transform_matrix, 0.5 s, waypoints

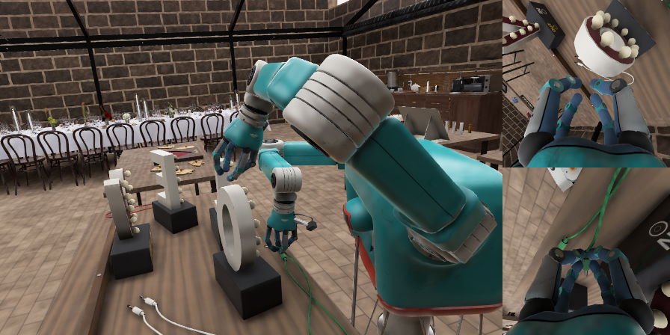R 343 -47 72, 13 -7 -99, 95 29 11, 12, tips 0 -11 122, 11 0 121, 0 14 122, -15 0 123. L 440 101 352, 47 -11 -88, -80 -47 -37, 21, tips 0 16 123, 18 0 123, 0 -18 123, -18 0 123. Base. Camera 305 766 546, 12 -96 -27, -99 -10 -8
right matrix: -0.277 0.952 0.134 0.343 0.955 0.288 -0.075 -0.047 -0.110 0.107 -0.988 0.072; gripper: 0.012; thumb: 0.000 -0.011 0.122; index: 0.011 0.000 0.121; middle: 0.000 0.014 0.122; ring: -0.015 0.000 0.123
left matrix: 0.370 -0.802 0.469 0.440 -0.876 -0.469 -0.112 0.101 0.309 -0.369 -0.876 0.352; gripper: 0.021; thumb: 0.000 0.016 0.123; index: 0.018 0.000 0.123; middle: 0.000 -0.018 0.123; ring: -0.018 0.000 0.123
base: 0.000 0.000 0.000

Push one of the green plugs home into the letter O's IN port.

right matrix: -0.806 0.560 0.192 0.314 0.576 0.817 0.030 -0.010 -0.140 0.135 -0.981 0.062; gripper: 0.000; thumb: 0.000 -0.003 0.117; index: -0.002 0.000 0.114; middle: 0.000 -0.002 0.114; ring: 0.002 0.000 0.114
left matrix: 0.374 -0.692 0.618 0.441 -0.815 -0.563 -0.137 0.052 0.443 -0.452 -0.775 0.324; gripper: 0.004; thumb: 0.000 0.007 0.123; index: 0.009 0.000 0.123; middle: 0.000 -0.009 0.123; ring: -0.009 0.000 0.123
base: 0.000 0.000 -0.001
